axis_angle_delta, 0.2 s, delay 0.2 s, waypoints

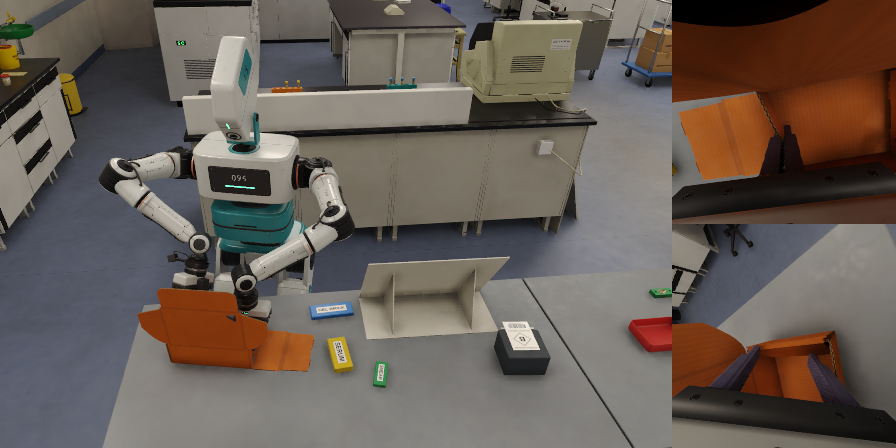R 511 -82 70, 51 -11 -85, -80 30 -52, 89. L 500 114 16, 2 1 -100, 2 -100 0, 3. Base. Camera 1526 519 1164, -83 -12 -55, -15 99 1

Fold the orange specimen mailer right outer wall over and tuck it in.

right position: 0.3 -2.2 1.2; rotation: -0.76 -0.31 0.57 5.2
left position: -0.3 0.1 -0.9; rotation: -0.38 0.72 -0.57 1.0; gripper: 0.0
base: 0.0 0.0 0.0
